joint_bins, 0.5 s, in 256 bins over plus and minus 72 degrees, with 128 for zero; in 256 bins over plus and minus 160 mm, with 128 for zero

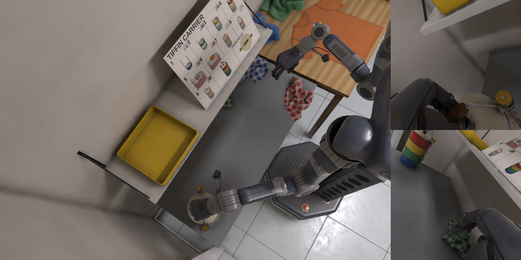R joints -11 -3 27 104 48 -86 -73, 395 -142 263, 11 18 -98, 48 85 21, 59, tips 15 10 124, 24 84 125, 7 84 125, -10 40 66, -21 40 60. L joints 69 18 -17 91 11 -72 -9, 378 563 279, 1 0 -100, -74 -67 -1, 0, tips 17 -43 122, 24 -53 126, 5 -40 118, -10 -43 56, -22 -42 51. Torso joints 842. Base. Camera 207 579 1484, 29 -21 -93, -82 -55 -13

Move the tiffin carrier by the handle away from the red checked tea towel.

128 128 128 128 128 128 128 157 128 128 128 128 128 128 128 128 128 128 128 128 128 128 128 128 128 128 128 128 128 128 143 127 152 130 128 106 128 129 95 133 128 129 134 128 130 133 128 128 128 128
